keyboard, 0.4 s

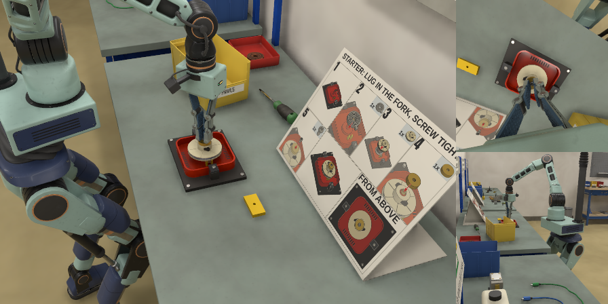R -56 644 863, 0 100 1, -86 0 51, 9. Base. Camera 729, 0 63 78, 100 0 0

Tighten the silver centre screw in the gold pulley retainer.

> r1 e51 x9
